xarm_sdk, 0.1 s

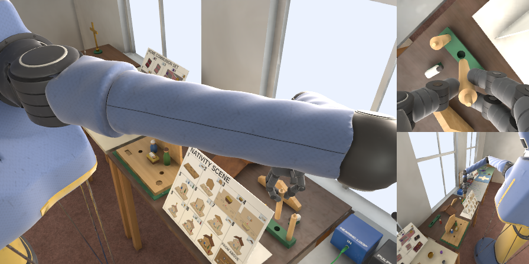R 583 -564 206, 2 1 -100, -53 85 0, 6, tips 0 -14 176, 15 14 178, -15 14 178. Base. Camera -199 -813 1048, 63 49 -60, 61 -79 -1
arm.set_servo_cartesian([582.7, -564.2, 206.0, -179.9, 1.1, -148.2])
arm.set_gripper_position(35)
arm.move_thumb(0.0, -14.5, 175.9)
arm.move_index(15.2, 14.5, 177.7)
arm.move_middle(-15.2, 14.2, 177.6)
base.move(0.0, 0.0, 0.0)

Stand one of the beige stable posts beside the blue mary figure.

arm.set_servo_cartesian([587.6, -530.3, 244.0, -180.1, 0.7, -148.2])
arm.set_gripper_position(0)
arm.move_thumb(0.0, -2.6, 171.0)
arm.move_index(15.2, 4.7, 174.2)
arm.move_middle(-15.2, 5.4, 174.5)
